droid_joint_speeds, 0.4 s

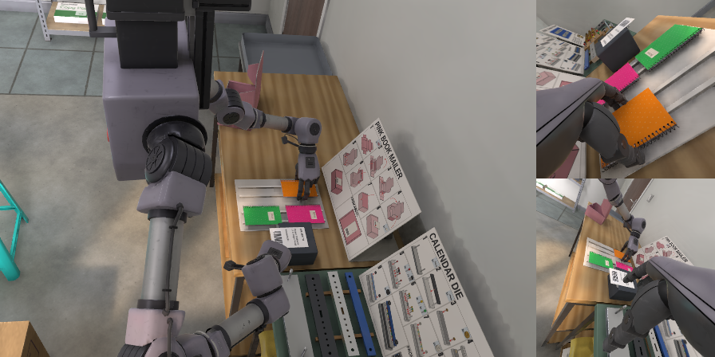R joints -37 63 125 -100 35 134, 263 -225 1002, 8 12 -99, 53 84 14, 65, tips 15 -8 124, 25 100 126, 5 43 74, -11 40 66, -27 38 59. L joints 30 11 38 -134 81 66, 505 186 820, 0 0 -100, 9 100 0, 78, tips 15 -2 125, 25 -95 126, 5 -95 125, -11 -40 62, -27 -38 56. Torso joints 578. Base. Camera -7 -812 2039, 24 63 -73, 97 -21 14

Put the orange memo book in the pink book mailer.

[0.00, 0.00, 0.00, 0.00, 0.00, 0.00, 0.33, 0.000, 0.000, 0.000, 0.000, 0.000, 0.000, 0.000, 0.000, 0.000, 0.000, 0.000, 0.000, 0.000, 0.000, 0.000, -0.02, 0.01, 0.08, 0.00, 0.04, 0.04, 0.34, 0.000, 0.000, 0.000, -0.002, 0.003, 0.000, 0.000, 0.003, 0.000, 0.000, -0.003, -0.010, 0.000, -0.003, -0.007, 0.000, 0.000, 0.000, 0.000]
